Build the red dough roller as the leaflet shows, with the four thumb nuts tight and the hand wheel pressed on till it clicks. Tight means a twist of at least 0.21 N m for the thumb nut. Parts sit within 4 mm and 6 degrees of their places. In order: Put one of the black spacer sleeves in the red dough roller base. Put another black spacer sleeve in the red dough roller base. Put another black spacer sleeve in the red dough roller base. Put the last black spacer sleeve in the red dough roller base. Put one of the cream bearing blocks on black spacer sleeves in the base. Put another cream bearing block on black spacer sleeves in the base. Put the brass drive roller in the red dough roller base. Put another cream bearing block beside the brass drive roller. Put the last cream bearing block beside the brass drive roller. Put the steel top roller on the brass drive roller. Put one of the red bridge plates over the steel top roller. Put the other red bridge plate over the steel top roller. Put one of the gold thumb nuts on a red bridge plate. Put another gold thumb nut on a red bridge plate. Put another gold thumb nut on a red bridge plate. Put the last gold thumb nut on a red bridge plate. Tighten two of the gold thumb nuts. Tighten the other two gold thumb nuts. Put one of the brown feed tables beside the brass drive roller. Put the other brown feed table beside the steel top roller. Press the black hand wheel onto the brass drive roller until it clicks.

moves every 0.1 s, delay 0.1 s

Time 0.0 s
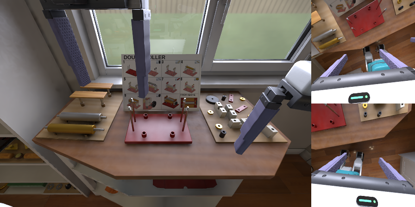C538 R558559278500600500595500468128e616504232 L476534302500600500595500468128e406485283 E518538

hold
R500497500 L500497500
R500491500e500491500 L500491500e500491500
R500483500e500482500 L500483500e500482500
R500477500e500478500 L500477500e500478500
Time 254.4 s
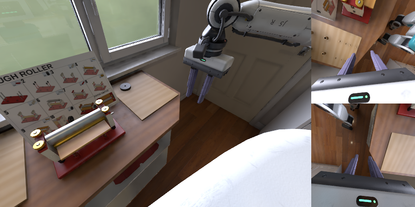C545 R536580334500600500432500573040e606523308 L389580249500600500594500465060e374527177 E470545

B500500456
R501500500 L501500501 B500500446
B500500439
R501500500 B500500433
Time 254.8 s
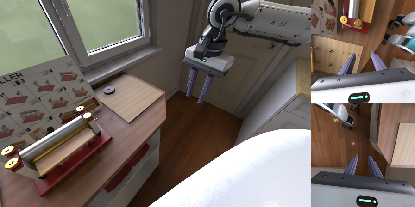C545 R536580334500600500432500573040e604523310 L389580250500600500594500465060e374527174 E470545

L500499501 B500500428
B500500424
L500500500 B500500423
B500500425
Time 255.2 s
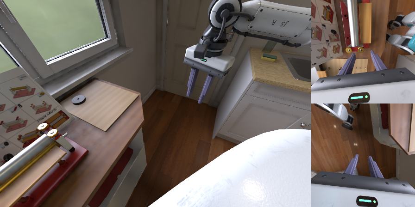C545 R537580333499600500432499573040e607523308 L389580250500600500594500465060e373526178 E470545

B500500428
B500500433
B500500439
B500500447
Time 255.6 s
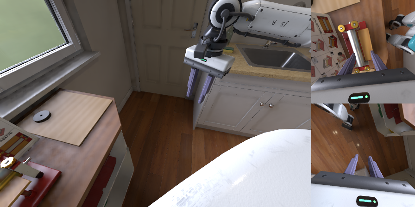C545 R536580333499600500432499573040e607523308 L389580250500600500594500465060e373526178 E470545

B500500456
B500500467
R499500500 L499500499 B500500479
B500500491
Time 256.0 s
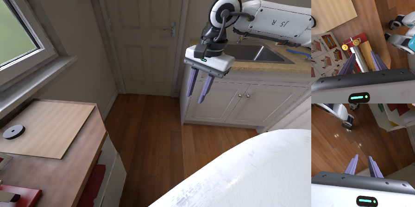C545 R536580333499600500432499573040e607523308 L389580250500600500594500465060e373526177 E470545

R499500500
R499500500 L500500499
hold
hold
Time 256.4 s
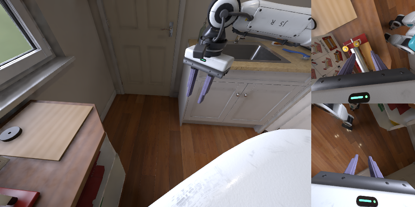C545 R536580334500600500432500573040e606523308 L389580249500600500594500465060e373527177 E470545

hold
E512500
E537500
E570500
E602500
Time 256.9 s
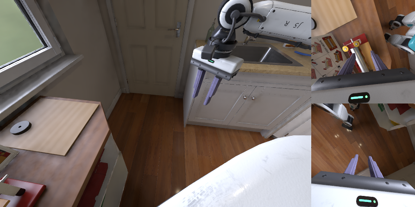C545 R550580328500600500442500581040e616523293 L392580264500600500588500453060e368527194 E478545

E626500
E638500
E637500
E622500
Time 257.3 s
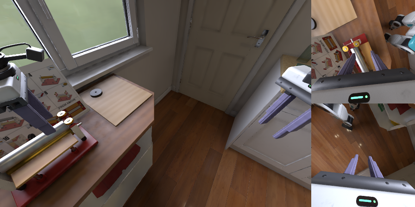C545 R595580284500600500495500600040e632523219 L428580315500600500549500413060e370527270 E510545

E595500
E560500
hold
hold
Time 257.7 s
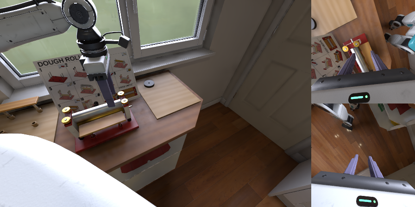C545 R608580250500600500528500596040e622523176 L460580333500600500517500402060e390527309 E529545

hold
hold
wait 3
B500500492
B500500478
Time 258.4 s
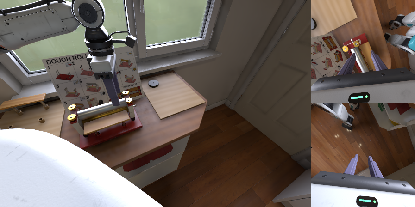C545 R608580248500600500529500596040e621523175 L461580334500600500516500401060e391527311 E530545

L501500500 B500500466
R501500499 B500500467
B500500480
R499500501 L499500500
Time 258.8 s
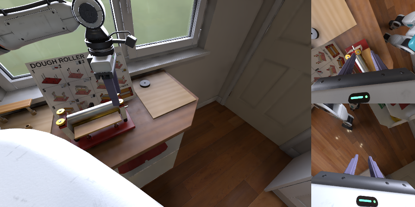C545 R608580248500600500529500596040e621523175 L461580334500600500516500401060e391527311 E530545

hold
hold
hold
L484501500500497500514
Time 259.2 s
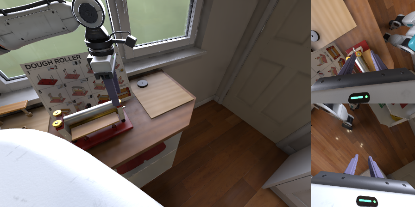C545 R608580248500600500529500596040e621523175 L461580334500600500516500401060e391527311 E530545

L466502500500493500500
L455503500499486500500
L450503500499479500500
L453503500499473500500
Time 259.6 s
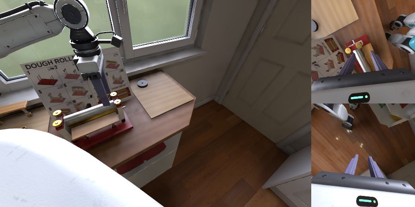C545 R608580248500600500529500596040e621523175 L449581334500600499527499404060e384533303 E530545

L457502500499469500500
L458502501499467500500
L459503501499467500500
L461503500499469500500
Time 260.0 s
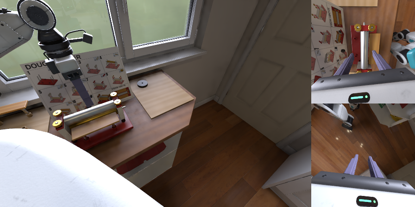C545 R608580248500600500529500596040e621523175 L427582334502600499571497430074e373544287 E530545

L463502500499471500500e491507477
L465502500499473500500e492501478
L467502501500474500500e493497479
L469502501500475500500e494495481
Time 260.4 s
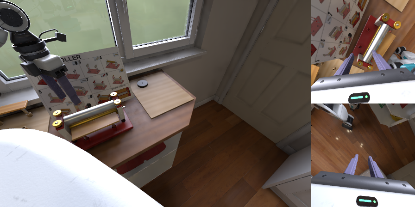C545 R608580248500600500529500596040e621523175 L411583334504600498594496467074e370546277 E530545

L469502500500475500500e494491480
L468502501500475500500e495489481
L467501501500474500500e495488479
Re500499499 L464502501500471499500e496484479
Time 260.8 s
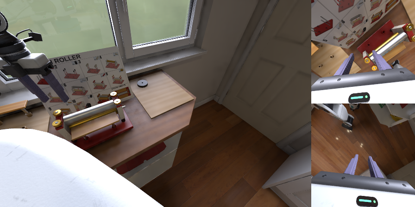C545 R608580248500600500529500596040e621522175 L397584335505600500600495506074e367542268 E530545

Re500501500 L461503501500469499500e497479478
L459502501501468500500e498483480
L459501501501468500500e499491484
L459502501501468500500
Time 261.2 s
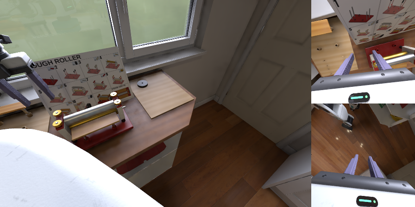C545 R608580248500600500529500596040e621523175 L382585335506600502589494546074e366536262 E530545

L458503502501467500500
L458502501501467500500
L458503501501468500500
L458503501501468500500
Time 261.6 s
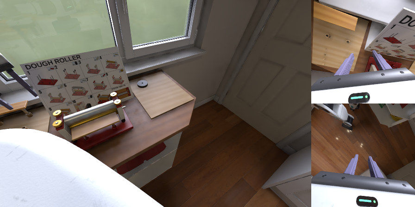C545 R608580248500600500529500596040e621523175 L361586336505600507550492586074e366534258 E530545

L458504502501468501500
L459506503501468501500
L460508503501468501500e500503510
L462510504502469501500
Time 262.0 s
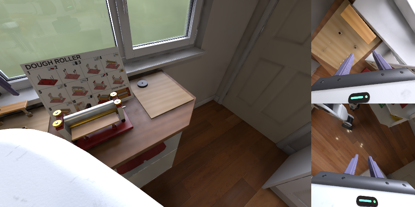C545 R608580248500600500529500596040e621523175 L345588337502600509509491599074e366533260 E530545

L464512505502472501500
L465517507501478501500
L467522509500484501500
L474522510500488501500
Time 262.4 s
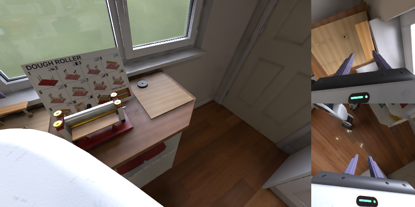C545 R608581248500600500529500596040e621523175 L327595339497599510465490593074e368536270 E530545

L483518509501492501500
L491510505501496502500
hold
L500500500
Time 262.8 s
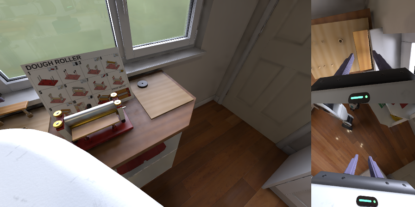C545 R608581248500600500529500596040e621523174 L320602342495599510455489589074e369537275 E530545

hold
hold
hold
L500508501
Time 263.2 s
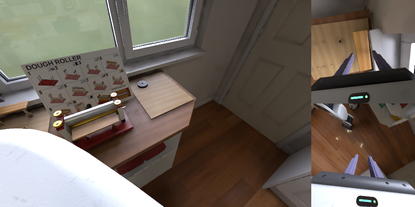C545 R608581248500600500529500596040e621523175 L320602342494599510455488589074e369537275 E530545

L500515501500500499500
L500516502
L500512502
L500506501
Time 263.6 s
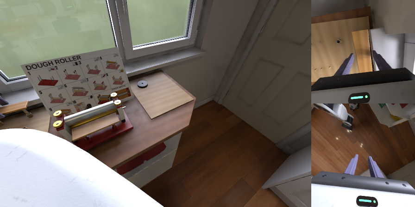C545 R608581248500600500529500596040e621523175 L320608342495599510455489589074e369538276 E530545

hold
hold
L500500500500501500460
L500500500500501500460
L500500500500500500460
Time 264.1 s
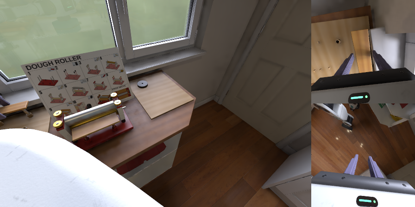C545 R608581248500600500529500596040e621523175 L320608343495599510456489589074e369539276 E530545

hold
L500500500500500500460
L500500500500500500490
L500498500500500500490
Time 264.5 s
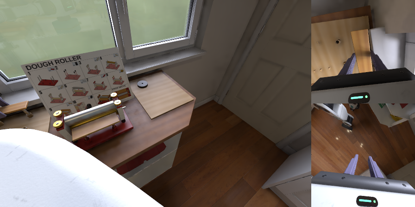C545 R608581248500600500529500596040e621523175 L320608343495599510456489589057e369539276 E530545

L501484499500500500490
L505469496
L513460490
L521457485
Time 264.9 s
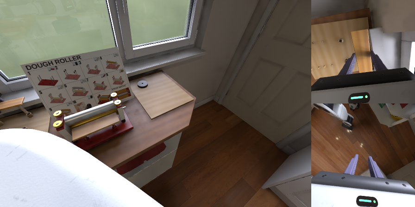C545 R608581248500600500529500596040e621523174 L322599341495599510456489589057e369537274 E530545

L525456482
L526457482
L526457483
L526458483500503499500
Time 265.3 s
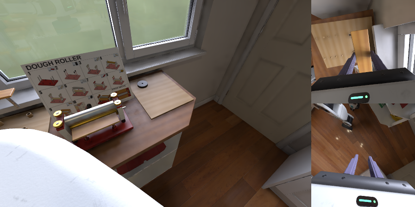C545 R608581248500600500529500596040e621523175 L332580334494599510456488589057e367532262 E530545

L530461486500511499500e503478482
L533466490500520500500e506469481
L534473495501527500500e506475485
L534481499501531499500e503488492
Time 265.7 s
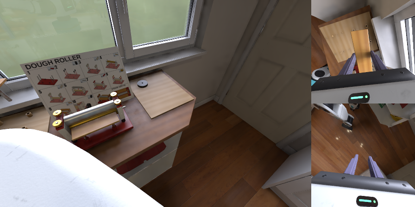C545 R608580248500600500529500596040e621523175 L347562328496599512481487597057e368520252 E530545

L534488503501532498500e503489495
L534492505501532499500e502492498
L535494506502533499500e500499502
L535497508502533498500e501496504
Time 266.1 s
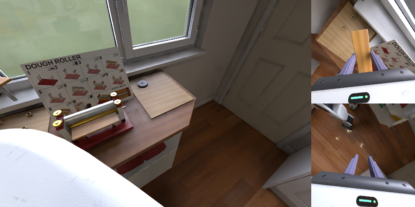C545 R608580248500600500529500596040e621523175 L360558330503599514523486596057e369517250 E530545

L534500509501532499500e501496508
L534501510501532499500e500500511
L534502511501532498500e501497512
L533503510501532498500e500500516
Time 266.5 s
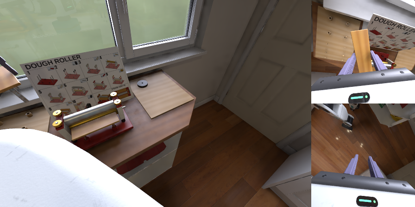C545 R608580248500600500529500596040e621523175 L376558333511599512567483573057e369516253 E530545

L533503510501532499500e499506519
L533503510501532498500e501501520
L534503510501532498500e503497522
L533503509501532498500e504497523
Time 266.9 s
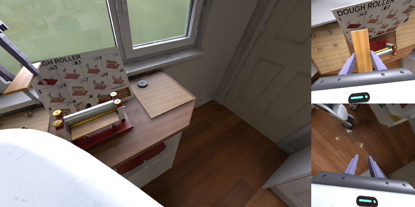C545 R608580248500600500529500596040e621523175 L390559338518598506593481532057e370517262 E530545

L532504509500532498500e505498526
L532505509500532498500e506499527
L531507509500531498500e507500527
L530509508500531498500e508500526
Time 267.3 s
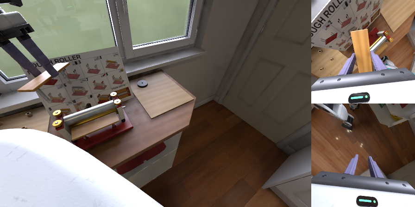C545 R608580248500600500529500596040e621523175 L406562342521598495595478479057e373516276 E530545

L528513508500531498500e509500526
L526516507500531498500e510497524
L522520506500530498500e510500523
L518524505500528499500e509503521
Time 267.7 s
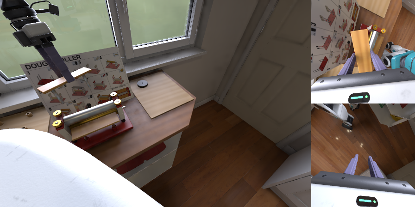C545 R608580248500600500529500596040e621523175 L417568345519597485578476442057e376515285 E530545

L514531504500525499500e508506519
L511538503500522499500e505512516
L506543502500515499500e501518511
L503543501500508499500e498518505
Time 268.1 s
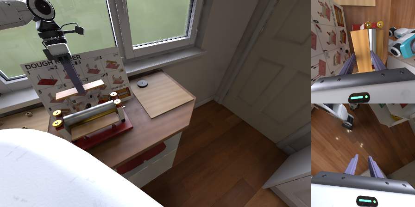C545 R608580248500600500529500596040e621523175 L422583346513597478551474418057e379519293 E530545

L502536498
L502525496
L501512497
L500503499
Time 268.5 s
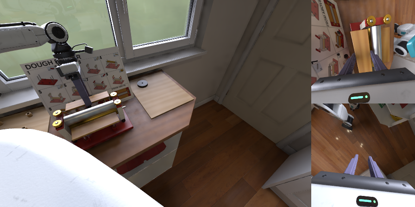C545 R608580248500600500529500596040e621523175 L423597345513597478548474416057e379524295 E530545

hold
hold
L500502500501500501500
L500505499
L500507498501500501500
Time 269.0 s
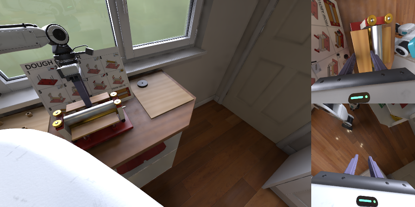C545 R608580248500600500529500596040e621523175 L423598345512597479548475416057e379524294 E530545

L500508499501500501500
L500509499502500501500
L501509498503500502500
L502508497505500503500
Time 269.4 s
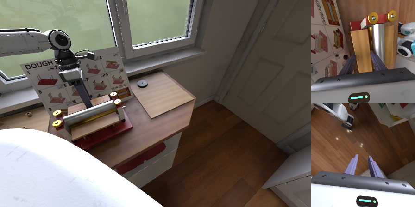C545 R608580248500600500529500596040e621523175 L423602344510598482549479415057e379522293 E530545

L502508497505500503500
L502506497504500502500
L501505498503500501500
L501503498502500501500
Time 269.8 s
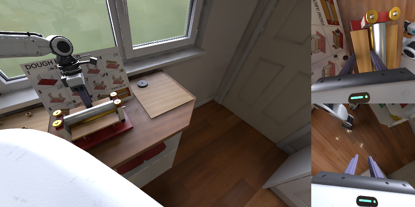C545 R608580248500600500529500596040e621523175 L424605343507599488549487414057e378518291 E530545

hold
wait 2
L500500499500500500510
hold
hold
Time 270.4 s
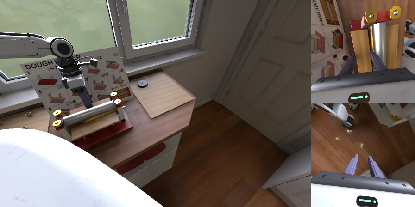C545 R608580248500600500529500596040e621523175 L424606343506599489549488414057e378518291 E530545

Le497510500
Le495516499
L502500497499500500493e495517499
Le497513500
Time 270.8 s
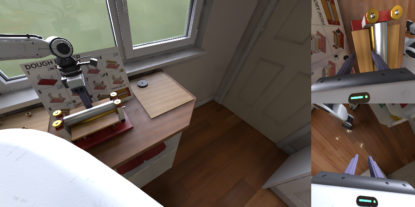C545 R608580248500600500529500596040e621523174 L424606344506599490549488414066e377521291 E530545

Le497510499
L502498497
L500496499
L500494499
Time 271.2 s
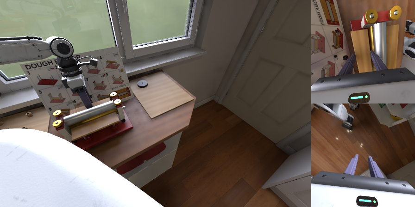C545 R608580248500600500529500596040e621523175 L424605343506599489549488414059e376526291 E530545

L500491500
L500483501
L501475503500499499500
L512469511501496498500
